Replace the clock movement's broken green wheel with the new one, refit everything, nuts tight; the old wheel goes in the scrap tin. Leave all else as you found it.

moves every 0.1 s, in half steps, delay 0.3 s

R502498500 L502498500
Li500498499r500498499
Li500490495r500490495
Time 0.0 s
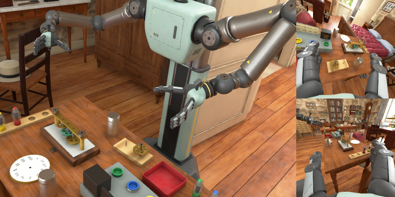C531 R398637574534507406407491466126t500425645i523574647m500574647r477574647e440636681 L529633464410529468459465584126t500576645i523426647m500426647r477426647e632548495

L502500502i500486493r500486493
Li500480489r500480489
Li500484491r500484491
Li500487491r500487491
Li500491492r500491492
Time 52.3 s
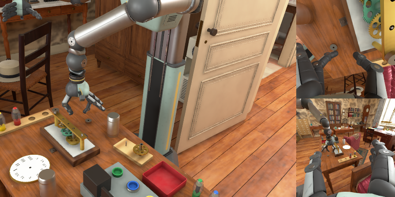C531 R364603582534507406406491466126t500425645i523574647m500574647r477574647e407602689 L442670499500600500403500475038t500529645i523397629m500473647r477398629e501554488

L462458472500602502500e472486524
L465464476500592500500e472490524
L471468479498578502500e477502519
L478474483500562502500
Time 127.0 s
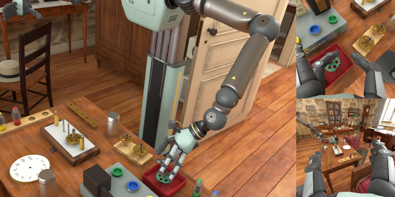C531 R365603582534507406407491466126t500425645i523574647m500574647r477574647e407601689 L526670442431572497497502600028t500523645i523398629m500478647r477397629e607564494

L488494528501506504500
L493496517502504502500
L497496510
L497498504500502502500
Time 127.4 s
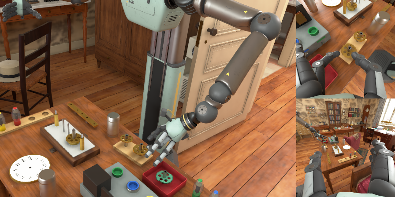C531 R365603582534507406406491466126t500425645i523574647m500574647r477574647e406601689 L519667455427568506508501600029t500525645i523398629m500478647r477397629e608563494

L500498502
hold
hold
hold
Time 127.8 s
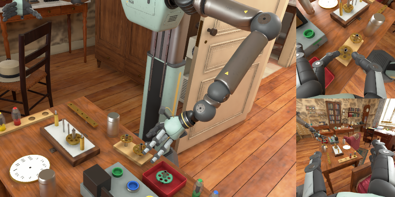C531 R365603582534507406406491466126t500425645i523574647m500574647r477574647e406601689 L517667457426567508511500599029t500525645i523398629m500477647r477397629e608563494

L491518503t500497500m500502500
L481534503t500498500i500501501m500505499r500501501
L479534505t500499500i500499500m500501500r500499500
L483524504t500497500m500502500
L490514502t500498500i500501500m500503500r500501501
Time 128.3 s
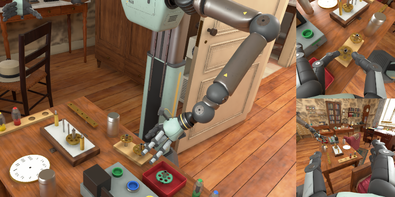C531 R365603582534507406406491466126t500425645i523574647m500574647r477574647e407601689 L516670458426567508511500599028t500524645i523398629m500478647r477397629e608564494

L495508503t500495499i500503503m500508498r500503503
L497504504t500499500i500499499m500501500r500500499
Lt500498500i500497498m500502500
Lt500500501i500496497m500497501
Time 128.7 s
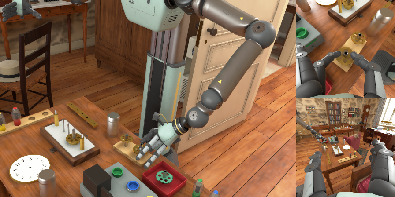C531 R365603582534507406406491466126t500425645i523574647m500574647r477574647e407601689 L513674458426567508511500599022t500522644i523399631m500481646r477399630e605570492

Li500498498r500496496
Lr500496496
Lr500496496
Li500498498
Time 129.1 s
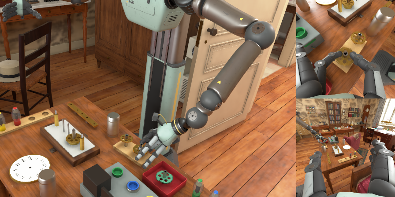C531 R365603582534507406406491466126t500425645i523574647m500574647r477574647e407601689 L512675458426567508511500599019t500520645i523398629m500483646r477402633e604570492

L502498500
Lt500498500i500498498m500501500
L500496500t500495500m500504500
Lt500495500
Lt500495500m500504500
Lt500495500m500504500
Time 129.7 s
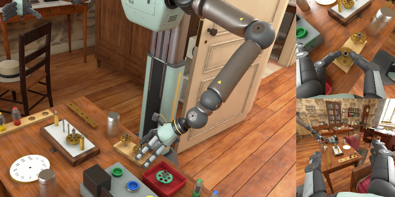C531 R365603582534507406406491466126t500425645i523574647m500574647r477574647e407601689 L512675458426567508511500599019t500520645i523400631m500482646r477402633e604570492

Lt500495500m500504500
Lt500499500m500502500
Lt500497498m500505498r500496497
L502500500t500494497i500501500m500510496r500499499
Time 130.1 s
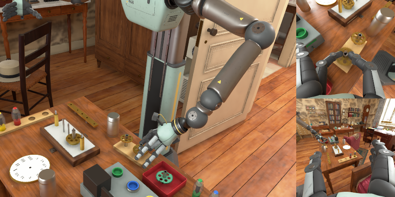C531 R365603582534507406406491466126t500425645i523574647m500574647r477574647e407601689 L512675458426567508511500599010t500515645i523400632m500486647r477402633e604570492

Lt500491496i500504503m500513494r500503502
Li500506505r500507505
L502496502i500505504r500506505
L502488502i500503502r500507505
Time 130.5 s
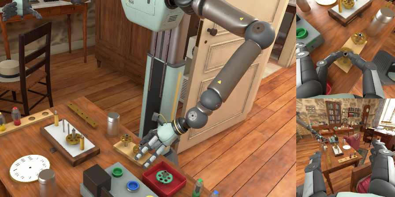C531 R365603582534507406406491466126t500425645i523574647m500574647r477574647e407601689 L512675458426567508511500599008t500514645i523404635m500488646r477401633e604570492

L500474502i500503502r500507504
L500462502r500506504
L502462502i500503502r500507504
L502466500r500507504
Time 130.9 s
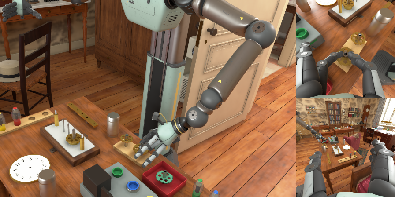C531 R365603582534507406406491466126t500425645i523574647m500574647r477574647e407601689 L512672458426567508511500599007t500513645i523410639m500488646r477410639e605569493

L500478500
hold
L502496502t500491497r500503501
hold
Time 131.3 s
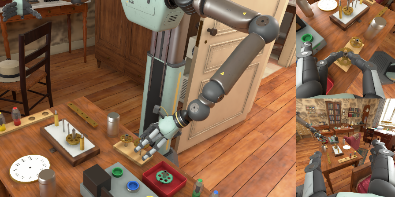C531 R365603582534507406407491466126t500425645i523574647m500574647r477574647e407601689 L512666457426567508510500599007t500513645i523412641m500488646r477417643e607565493

L502498502r500503501
hold
hold
hold
